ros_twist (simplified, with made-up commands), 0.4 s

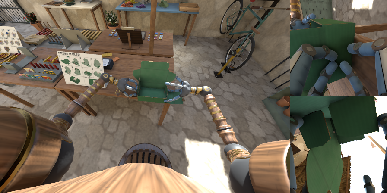R 643 -129 910, 17 97 -15, -43 21 88, 195, tips 0 -109 178, 114 0 177, 0 113 177, -114 -1 177. L 634 135 851, -2 -90 -44, -70 33 -63, 39, tips 0 41 174, 18 0 169, 0 -17 169, -18 0 170. Base. Camera 104 8 1541, 56 6 -83, 10 -99 0

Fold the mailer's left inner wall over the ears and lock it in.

right_twist: {linear: {x: 0.000, y: 0.000, z: 0.000}, angular: {x: 0.00, y: 0.00, z: 0.00}}
right_gripper: {position: 0.195}
right_thumb: {thumb_x: 0.000, thumb_y: 0.000, thumb_z: 0.000}
right_index: {index_x: 0.000, index_y: 0.002, index_z: -0.001}
right_middle: {middle_x: 0.000, middle_y: 0.000, middle_z: 0.000}
right_ring: {ring_x: 0.000, ring_y: 0.003, ring_z: 0.000}
left_twist: {linear: {x: 0.001, y: -0.007, z: 0.015}, angular: {x: -0.09, y: -0.01, z: 0.00}}
left_gripper: {position: 0.077}
left_thumb: {thumb_x: 0.000, thumb_y: 0.005, thumb_z: 0.010}
left_index: {index_x: 0.094, index_y: -0.001, index_z: 0.029}
left_middle: {middle_x: -0.001, middle_y: -0.095, middle_z: 0.029}
left_ring: {ring_x: -0.063, ring_y: 0.000, ring_z: 0.025}
cmd_vel: {linear: {x: 0.000, y: 0.000}, angular: {z: 0.000}}
